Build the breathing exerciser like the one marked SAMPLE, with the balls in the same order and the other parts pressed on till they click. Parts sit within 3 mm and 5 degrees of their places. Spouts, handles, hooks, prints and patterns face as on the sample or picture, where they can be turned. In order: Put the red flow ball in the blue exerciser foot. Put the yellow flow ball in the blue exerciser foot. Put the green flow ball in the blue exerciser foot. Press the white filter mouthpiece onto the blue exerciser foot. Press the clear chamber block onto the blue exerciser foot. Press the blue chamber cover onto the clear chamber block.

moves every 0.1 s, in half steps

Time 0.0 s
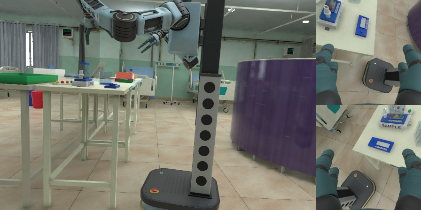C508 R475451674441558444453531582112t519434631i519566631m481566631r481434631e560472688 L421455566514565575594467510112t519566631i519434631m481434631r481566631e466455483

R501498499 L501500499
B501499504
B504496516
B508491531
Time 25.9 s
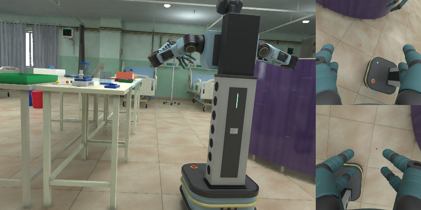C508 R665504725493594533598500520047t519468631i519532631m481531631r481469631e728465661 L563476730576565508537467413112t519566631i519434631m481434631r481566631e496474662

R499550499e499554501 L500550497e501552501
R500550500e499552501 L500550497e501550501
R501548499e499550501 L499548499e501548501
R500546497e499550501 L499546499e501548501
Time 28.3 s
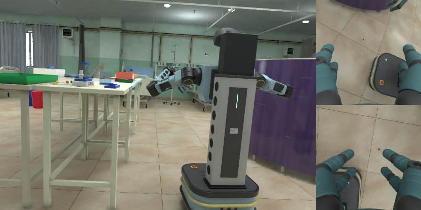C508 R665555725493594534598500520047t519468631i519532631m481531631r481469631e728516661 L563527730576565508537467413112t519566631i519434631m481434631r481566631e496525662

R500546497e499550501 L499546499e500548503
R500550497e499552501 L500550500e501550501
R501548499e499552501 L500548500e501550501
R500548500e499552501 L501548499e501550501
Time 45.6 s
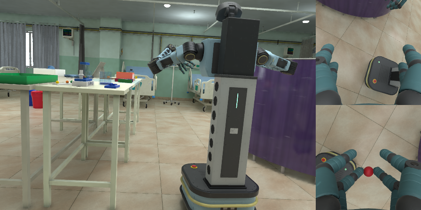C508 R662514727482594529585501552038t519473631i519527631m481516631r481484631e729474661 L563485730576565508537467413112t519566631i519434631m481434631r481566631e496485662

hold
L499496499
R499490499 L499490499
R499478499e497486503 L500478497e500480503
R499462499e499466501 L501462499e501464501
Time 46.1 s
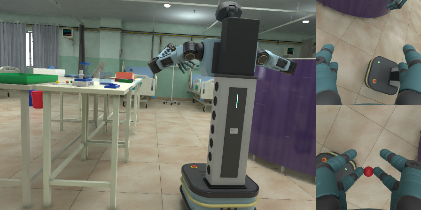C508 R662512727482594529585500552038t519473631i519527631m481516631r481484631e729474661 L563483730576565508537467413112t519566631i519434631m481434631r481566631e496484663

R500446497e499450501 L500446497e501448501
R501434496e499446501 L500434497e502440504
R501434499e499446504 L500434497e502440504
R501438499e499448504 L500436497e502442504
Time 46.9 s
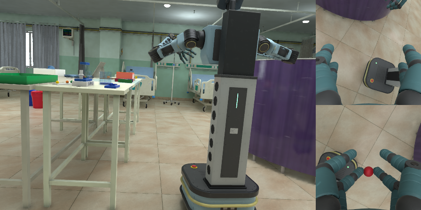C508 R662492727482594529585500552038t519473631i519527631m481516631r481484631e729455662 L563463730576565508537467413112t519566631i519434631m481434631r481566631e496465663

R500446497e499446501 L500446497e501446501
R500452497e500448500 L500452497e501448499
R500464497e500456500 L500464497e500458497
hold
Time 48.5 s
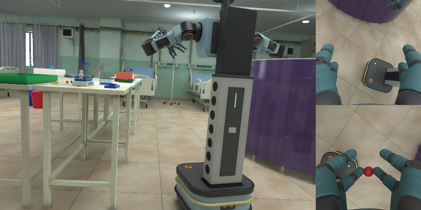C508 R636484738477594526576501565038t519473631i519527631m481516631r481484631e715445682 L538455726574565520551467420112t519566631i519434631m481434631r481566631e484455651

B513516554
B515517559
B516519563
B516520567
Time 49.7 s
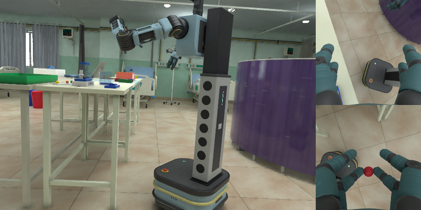C508 R521484740467594507521501598038t519473631i519527631m481516631r481484631e620444743 L451455671546565561589467468112t519566631i519434631m481434631r481566631e454455579

B521526587
B521526587
B520526586
B520525585
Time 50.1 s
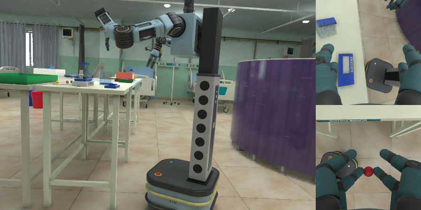C508 R479484720466594498495501600038t519473631i519527631m481516631r481484631e574444748 L429455635529565571594467491112t519566631i519434631m481434631r481566631e456455548

B520525583
B520524581
B519524579
B518523576
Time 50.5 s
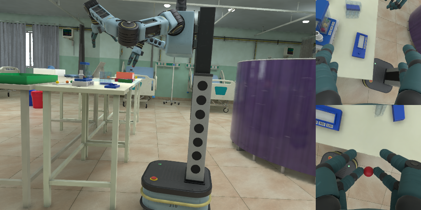C508 R446484693468594490471501596038t519473631i519527631m481516631r481484631e531444743 L418455598511565576593467514112t519566631i519434631m481434631r481566631e465455520

B518522573
B517520569
B516519565
B515518561
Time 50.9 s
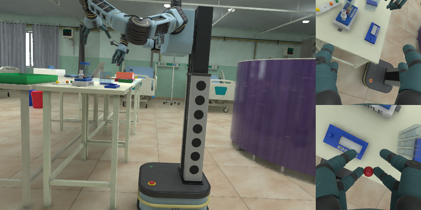C508 R424484664470594483453501588038t519473631i519527631m481516631r481484631e497444730 L416455566496564576589467533112t519566631i519434631m481434631r481566631e478455498

B514516556
B512515551
B511513546
B510512541
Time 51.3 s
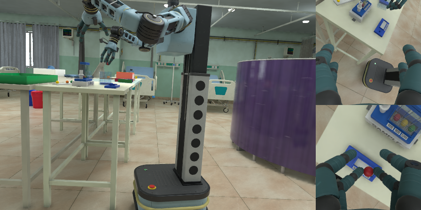C508 R412484640473594479440500580038t519473631i519527631m481516631r481484631e473444715 L418455542484564575583467545112t519566631i519434631m481434631r481566631e491455483

B509510534
B507508528
B506506522
B504504516
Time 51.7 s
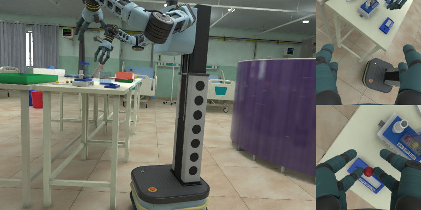C508 R407484627475594477434500575038t519473631i519527631m481516631r481484631e460444706 L421455530479564573579467552112t519566631i519434631m481434631r481566631e499455476

B503503510
hold
hold
hold
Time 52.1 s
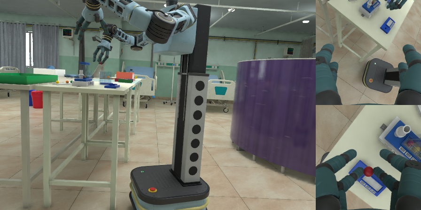C508 R406484625475594477433500574038t519473631i519527631m481516631r481484631e458444704 L422455528478565573578467553112t519566631i519434631m481434631r481566631e500455475

hold
hold
hold
R506490503
R512484505500496500500
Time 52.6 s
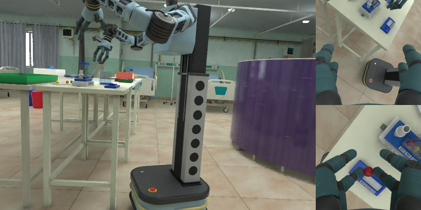C508 R407483626475594477433500574038t519473631i519527631m481516631r481484631e458444704 L421455528478565573578467553112t519566631i519434631m481434631r481566631e500455475

R523498513501486499500
R535524521501476499500
R545550528503466500500
R551564530504458498500
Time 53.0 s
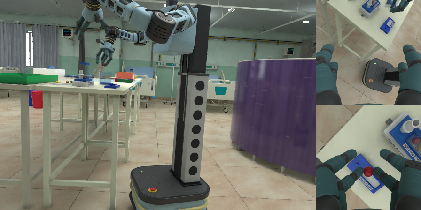C508 R412488629479594475423500563038t519473631i519527631m481516631r481484631e463436708 L422455528478565573578467553112t519566631i519434631m481434631r481566631e500455475

R551572530504456498500
R549574529503456497500
R544572526503458497500
R538568524503462497500
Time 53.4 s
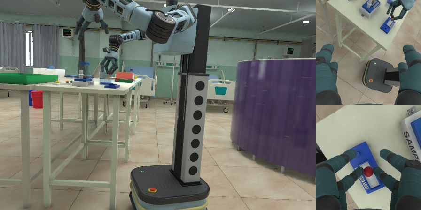C508 R420500634487595472409500541038t519473631i519527631m481516631r481484631e468425710 L422455528478565573578467553112t519566631i519434631m481434631r481566631e500455475

R531560520504468498500
R525554515503472500500
R517550511
R512546505
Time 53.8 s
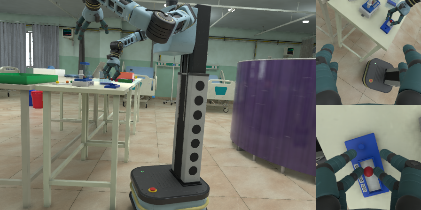C508 R424510636492596472404500527038t519473631i519527631m481516631r481484631e468425710 L422455528478565573578467553112t519566631i519434631m481434631r481566631e500455475

R507536501
R503526500
hold
R501506501
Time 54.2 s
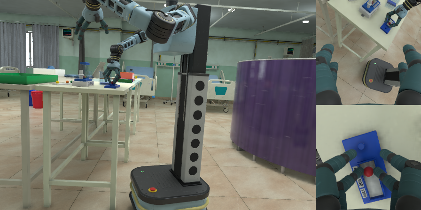C508 R425515636492596472404500527038t519473631i519527631m481516631r481484631e467429710 L421455528478565573578467553112t519566631i519434631m481434631r481566631e500455475

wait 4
R503498500
hold
hold
Rm500496499r500504499
Rm500499500r500499500
Rt500498500i500502500m500502500r500498500
Rt500495500i500505500m500504500r500496500
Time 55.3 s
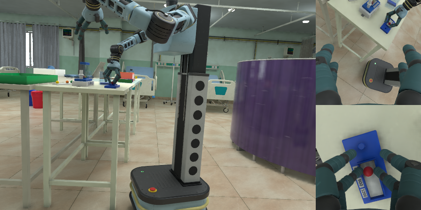C508 R425515636492596472404500527039t519472631i519528631m481517631r481482631e467429710 L421455528478565573578467553112t519566631i519434631m481434631r481566631e500455475

Rt500494500i500507500m500514500r500487500
Rt500498500i500503500m500514500r500487500
Rm500510500
hold
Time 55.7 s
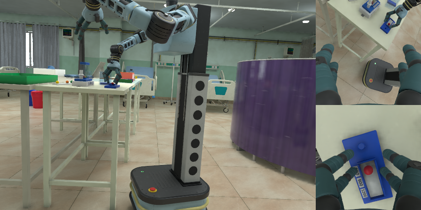C508 R425515636492596472404500527047t519469631i519532631m481530631r481470631e467429710 L422455528478565573578467553112t519566631i519434631m481434631r481566631e500455475

hold
Rm500501500
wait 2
R503486500t500502500i500497500m500497500r500503500
R498474496t500508499i500488498m500488498r500512498
R481464477499508501500t500503500i500496500m500496500r500504500
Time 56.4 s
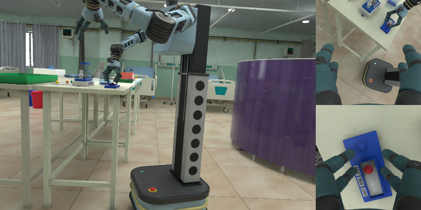C508 R425513636492596472404500527041t519471631i519529631m481528631r481472631e467428710 L421455528478565573578467553112t519566631i519434631m481434631r481566631e500455475

R460464455497520503500t500509498i500486497m500486497r500513497
R438470432496530504500t500499501i500502501m500503501r500498501
R421478417495536506500
R414484407493540507500t500496501
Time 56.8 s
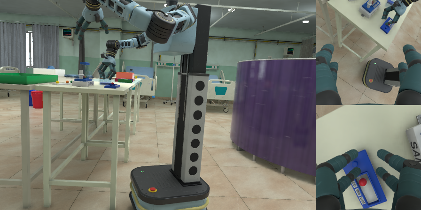C508 R415508626486595472409499541033t519474631i519524631m481524631r481476630e463444706 L422455528478565573578467553112t519566631i519434631m481434631r481566631e500455475

R411488405493542510500
R407492406493542510500m500501500r500498500
R403494413493540510500
R394494427493540510500
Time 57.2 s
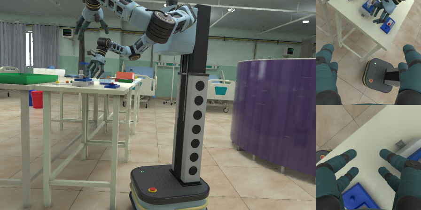C508 R398506611475593473421497562038t519473631i519527631m481527631r481473631e452464690 L421455528478565573578467553112t519566631i519434631m481434631r481566631e500455475

R387494445493540510500
R380494471493542510500
R375494497493542510500
R375496524495542512500
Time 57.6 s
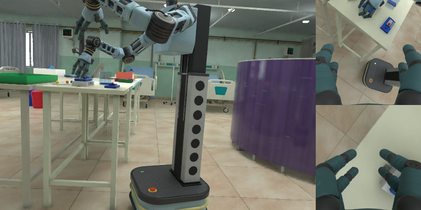C508 R378506604465591477439497579038t519473631i519527631m481527631r481473631e444469676 L421455528478565573578467553112t519566631i519434631m481434631r481566631e500455475

R380496545495542512500
R387496564495542512500
R394496574493540510500
R400498576495538509500
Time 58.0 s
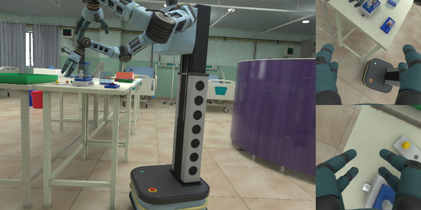C508 R357505613456588483460497592038t519473631i519527631m481527631r481473631e440467671 L422455528478565573578467553112t519566631i519434631m481434631r481566631e500455475

R408502573495536509500
R418504566496534510500
R429506560498530509500
R444512549497524506500
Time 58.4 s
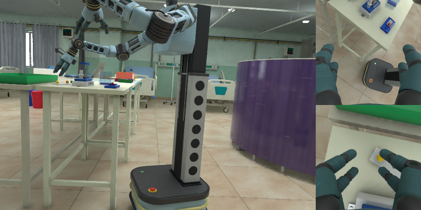C508 R342506624450586490479499598038t519473631i519527631m481527631r481473631e436464667 L421455528478565573578467553112t519566631i519434631m481434631r481566631e500455475

R456514539497520506500
R471516525499514504500
R484516518499510504500
hold
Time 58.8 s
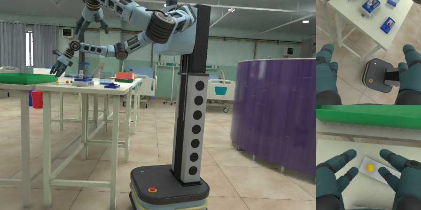C508 R336508629448585494489500599038t519473631i519527631m481527631r481473631e435463664 L421455528478565573578467553112t519566631i519434631m481434631r481566631e500455475

hold
hold
R501500501501500501500
hold
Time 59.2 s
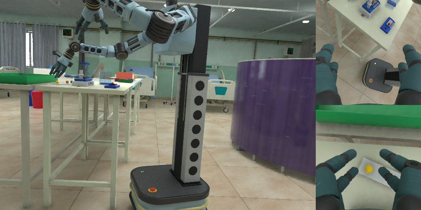C508 R335509630447585494490500599038t519473631i519527631m481527631r481473631e435464664 L422455528478565573578467553112t519566631i519434631m481434631r481566631e500455475

hold
R503508500
R503518500
R501530501
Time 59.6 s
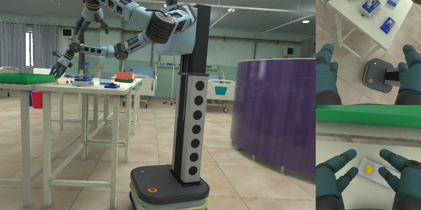C508 R335511630447584494490500599038t519473631i519527631m481527631r481473631e435464664 L422455528478565573578467553112t519566631i519434631m481434631r481566631e500455475

R501536501
R501532501
R501524501
hold
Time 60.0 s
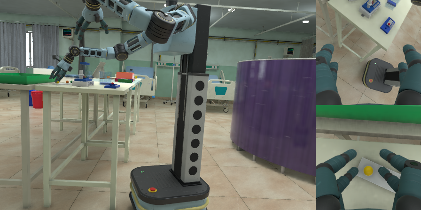C508 R335517630447585495490500599038t519473631i519527631m481527631r481473631e435465663 L421455528478565573578467553112t519566631i519434631m481434631r481566631e500455475

R503504500
hold
hold
Rm500494500r500506500
Rm500492499r500507499
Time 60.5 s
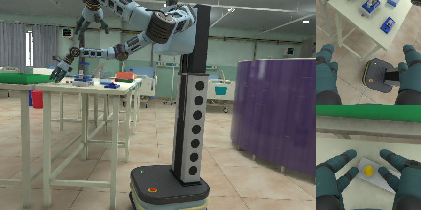C508 R335517630447584495490500599038t519473631i519527631m481526631r481474631e435465662 L422455528478565573578467553112t519566631i519434631m481434631r481566631e500455475

Rm500492499r500507499
Rm500492499r500507499
Rm500493499r500507499
Rm500493499r500506499
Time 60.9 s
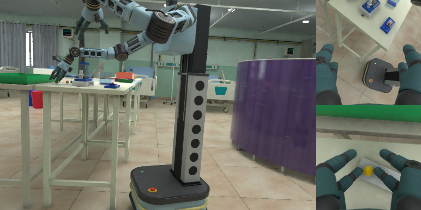C508 R335517630447584494490500599038t519473631i519527631m481517630r481482630e435465662 L422455528478565573578467553112t519566631i519434631m481434631r481566631e500455475

Rm500493499r500506499
Rm500493499r500506500
hold
Rr500506499
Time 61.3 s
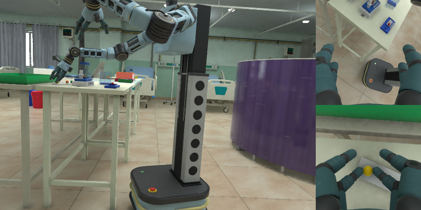C508 R335517630447584494490500599038t519473631i519527631m481515631r481483631e435465663 L422455528478565573578467553112t519566631i519434631m481434631r481566631e500455475

hold
hold
R503486500
R506470500500496500500
